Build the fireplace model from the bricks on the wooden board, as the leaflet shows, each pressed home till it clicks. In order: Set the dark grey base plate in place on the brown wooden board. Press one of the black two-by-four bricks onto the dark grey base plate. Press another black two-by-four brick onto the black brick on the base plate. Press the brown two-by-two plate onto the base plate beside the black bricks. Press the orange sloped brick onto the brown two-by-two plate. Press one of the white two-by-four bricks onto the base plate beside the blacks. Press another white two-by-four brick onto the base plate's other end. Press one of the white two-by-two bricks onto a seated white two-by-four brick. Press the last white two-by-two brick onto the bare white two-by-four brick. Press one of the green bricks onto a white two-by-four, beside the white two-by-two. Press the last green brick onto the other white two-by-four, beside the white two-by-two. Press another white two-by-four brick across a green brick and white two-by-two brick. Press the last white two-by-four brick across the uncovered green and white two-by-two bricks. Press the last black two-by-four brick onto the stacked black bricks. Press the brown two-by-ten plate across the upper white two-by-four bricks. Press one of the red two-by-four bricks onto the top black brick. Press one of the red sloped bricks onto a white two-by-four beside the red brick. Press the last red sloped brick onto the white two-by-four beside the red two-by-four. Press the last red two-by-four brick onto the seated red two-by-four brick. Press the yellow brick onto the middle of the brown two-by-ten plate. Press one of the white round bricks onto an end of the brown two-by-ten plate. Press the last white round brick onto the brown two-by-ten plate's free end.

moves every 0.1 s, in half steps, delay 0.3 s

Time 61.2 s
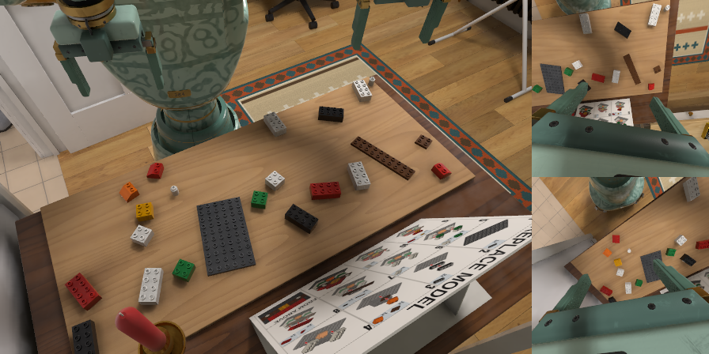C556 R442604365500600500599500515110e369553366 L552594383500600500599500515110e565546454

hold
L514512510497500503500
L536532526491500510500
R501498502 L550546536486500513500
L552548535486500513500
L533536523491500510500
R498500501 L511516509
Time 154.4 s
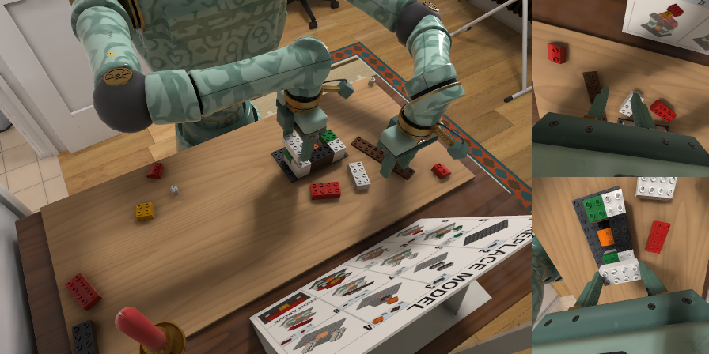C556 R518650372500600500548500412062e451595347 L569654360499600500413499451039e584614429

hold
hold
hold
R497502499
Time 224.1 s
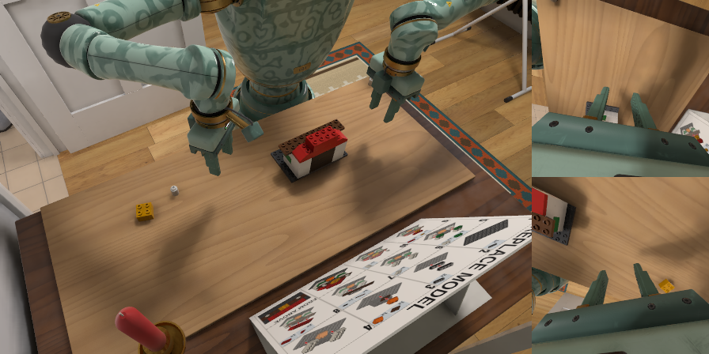C556 R477645356501600500467500406046e417596393 L567650398498600500551501414039e625590448

R412532471499466503500
R414534472498466501500
R417536473500468500500
R431536477500468500500
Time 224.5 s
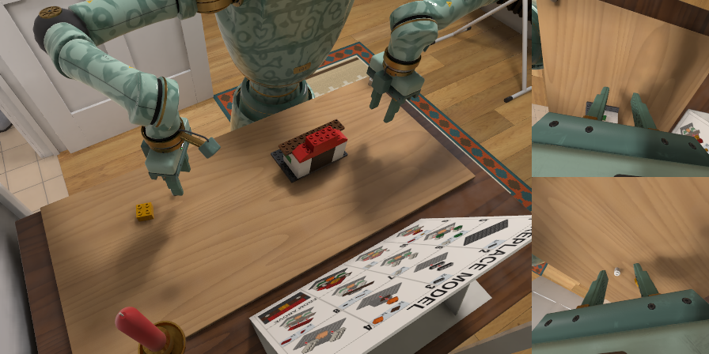C556 R457652349501600501491501400046e408599402 L567650398498600500551501414039e625590448

R451532485498468501500
R473518495499478503500
R492504501
R503500503500498500500
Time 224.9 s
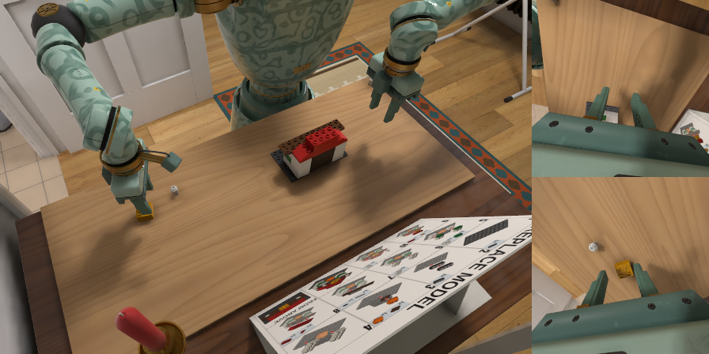C556 R440660342501600501516500401046e404601408 L567650398498600500551501414039e625590448

hold
hold
R503516503
R505534502498500501500
R505534502
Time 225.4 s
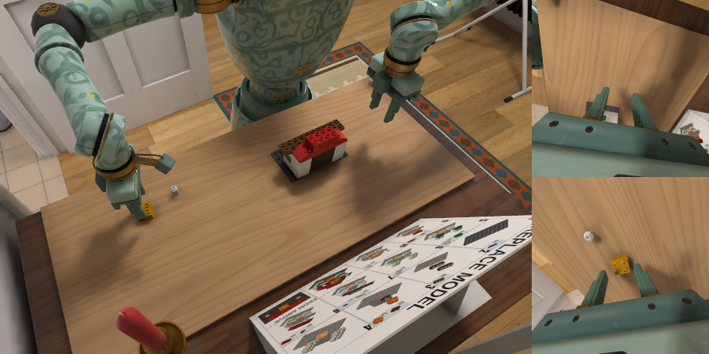C556 R438661341501600500523500403046e404601409 L567650398498600500551501414039e625590448

R503524503
R502512506
hold
hold
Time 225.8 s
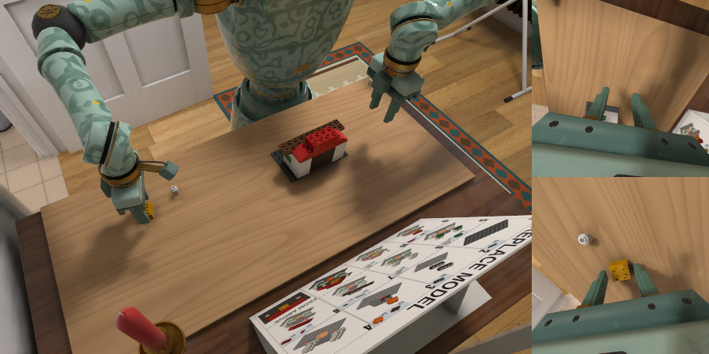C556 R438667341500600500523500403046e404601408 L567650398498600501551501414039e625590448

R501498504500500500460
R501500504500500500460
R503500503500500500460
R504500505500500500490
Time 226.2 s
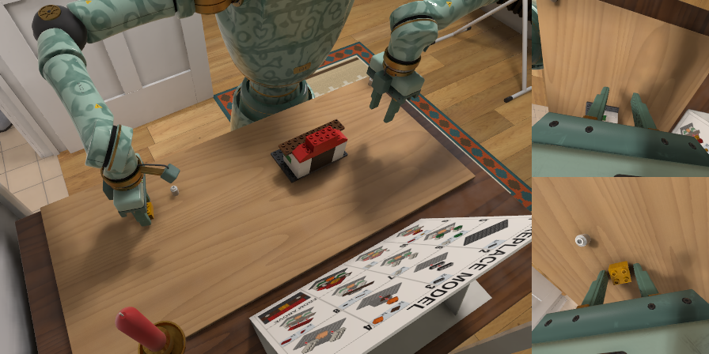C556 R438668341500600500523500403046e404601408 L567650398498600500551501414039e625590448

R502498506500498500490
R506476506500498500490
R514450510500502500500
R539442522500514500500
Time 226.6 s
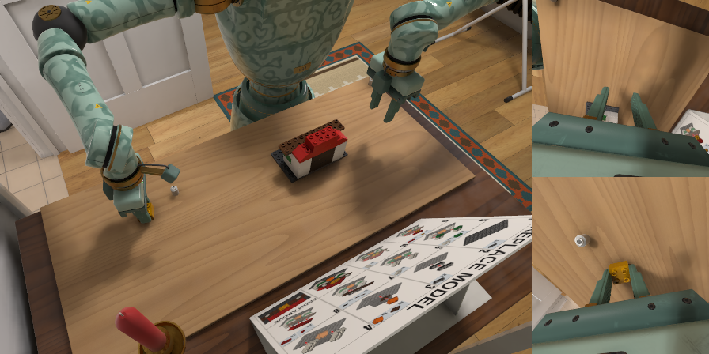C556 R438668341500600499523499403030e405601408 L567650398498600500551501414039e625590448

R569448536500528500500
R586454542500534500500
R591460543502536499500
R591464545502536499500
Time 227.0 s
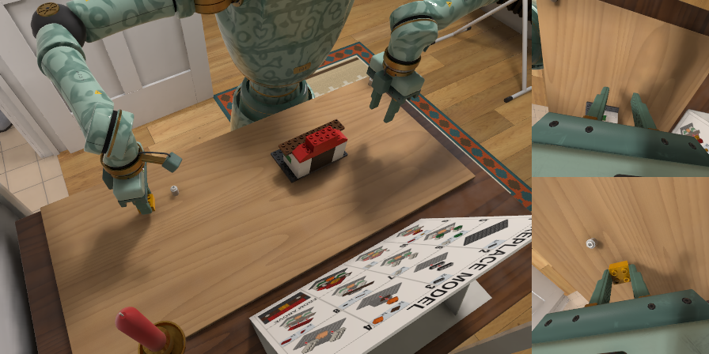C556 R442660343500600499519499402030e404601408 L567650398498600501551501414039e625590448

R592466547502536499500
R594468546502536499500e534486457
R595468544500536500500e541482452
R594470546500536500500e542484456
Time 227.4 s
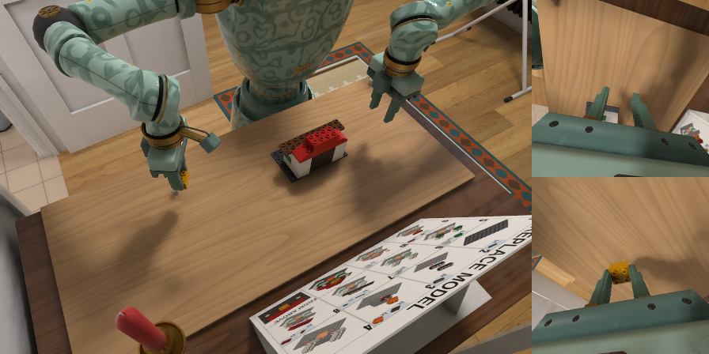C556 R461650352500600499492499400030e408600403 L567650398498600501551501414039e625590448

R594474546499538498500e546486457
R594474546501538497500e553486457
R596474545502536499500e560494454
R598478547500536500500e567492456
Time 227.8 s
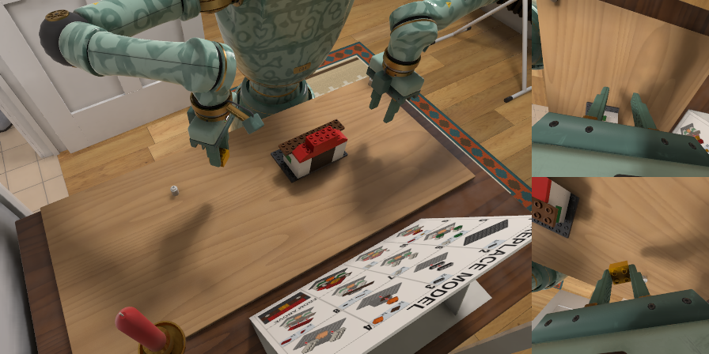C556 R478644360499600499468498405030e417596393 L567650398498600501551501414039e625590448

R598482547500536500500e569498460
R597486547499536498500e571504465
R597492547501538497500e574508470
R591502543501538497500e566512477
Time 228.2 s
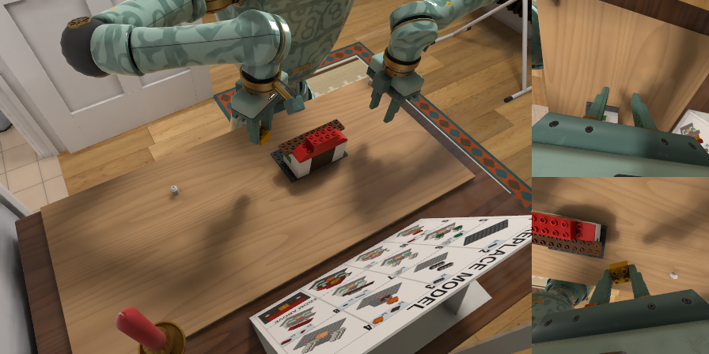C556 R499638370499600499443499418030e433592381 L567650398499600501551501414039e625590448

R579514539500536500500
R551522525500524500500
R520526510
R503520501
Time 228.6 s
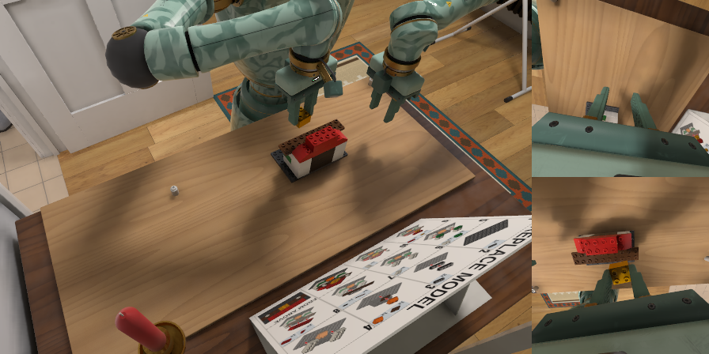C556 R521636381499600500420499440030e454591374 L567650398499600501551501414039e625590448

R499508503
hold
hold
R500530500
